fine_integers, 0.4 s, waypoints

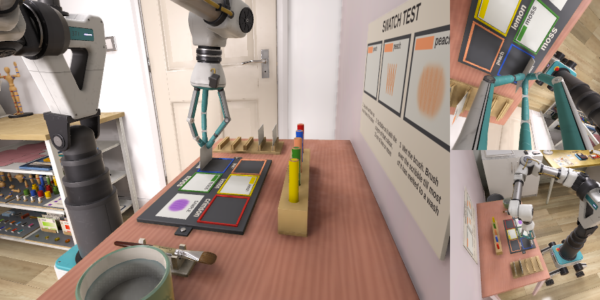R 457 -17 828, -14 1 -99, -99 -2 14, 0, tips 0 -6 199, 4 3 199, -5 3 199. Camera 731 -633 1024, -33 89 -31, 95 32 -7
45671,-1750,82833,21775,-21296,-1563,0,0,-577,19912,378,304,19944,-480,338,19911

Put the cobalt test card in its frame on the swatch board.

45377,-1652,82723,21702,-21248,-1456,51,0,-691,19914,481,309,19946,-586,340,19915
